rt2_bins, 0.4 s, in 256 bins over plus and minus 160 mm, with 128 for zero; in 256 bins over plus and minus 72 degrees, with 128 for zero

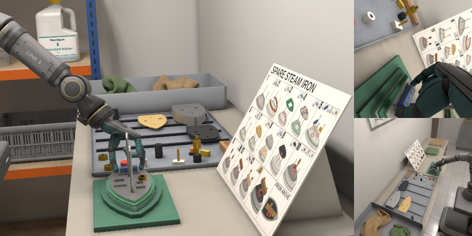R 509 -247 57, 1 -34 -94, 100 1 1, 29, tips 13 10 104, 13 68 105, 5 36 62. Base. Camera 454 -1470 467, 14 96 -24, 99 -15 -4

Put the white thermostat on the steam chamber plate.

0 132 131 140 131 128 126 184 128 131 128 128 126 128 128 128 128 128 128 128
